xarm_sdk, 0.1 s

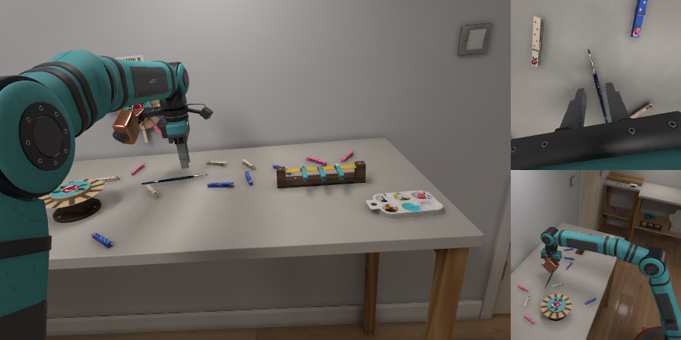R 860 235 54, 0 0 -100, -89 -46 0, 30. Camera 130 -291 386, 84 36 -40, 36 -93 -9
arm.set_servo_cartesian([860.0, 235.0, 53.7, -179.9, -0.3, -62.6])
arm.set_gripper_position(232)

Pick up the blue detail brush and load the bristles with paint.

arm.set_servo_cartesian([859.4, 234.5, 42.2, -179.9, -0.3, -62.6])
